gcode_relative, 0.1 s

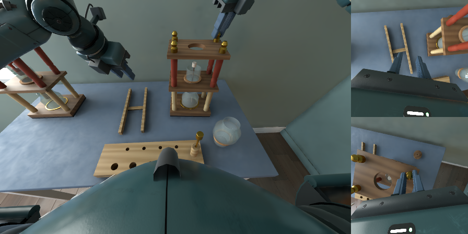R 575 -174 309, 32 16 -93, 43 -90 0, 18. L 478 147 219, 47 -18 -86, -34 -94 0, 36. Base. Head -3 50. Camera 106 -4 431, 64 -3 -77, -5 -100 0

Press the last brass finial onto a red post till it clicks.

T1 G91 G1 X0.0 Y0.0 Z0.0 A0.0 B0.0 C0.0 S8.2
